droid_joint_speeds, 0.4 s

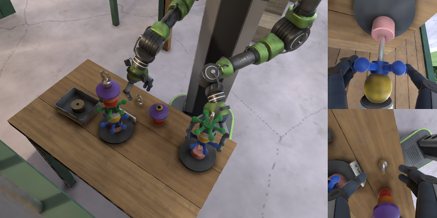R joints 11 -28 114 -17 -49 -153, 334 -293 84, 0 0 -100, -86 51 0, 71, tips 0 -45 145, 12 44 147, -12 44 147. L joints -47 -5 87 -65 -82 -19, 503 16 127, 81 -11 -58, 14 99 0, 100, tips 0 58 146, 12 -61 147, -12 -58 147. Torso joints 756. Base. Camera 945 -41 880, -57 -13 -81, -29 96 5

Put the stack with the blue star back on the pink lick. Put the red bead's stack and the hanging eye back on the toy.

[0.00, 0.00, 0.00, 0.00, 0.00, 0.00, 0.43, 0.000, 0.000, 0.000, 0.000, 0.000, 0.000, 0.000, 0.000, 0.000, 0.00, 0.11, -0.42, -0.07, 0.12, 0.30, 0.32, 0.000, 0.000, 0.000, 0.000, 0.000, 0.000, 0.000, 0.000, 0.000, 0.000, 0.000, 0.000, 0.000]
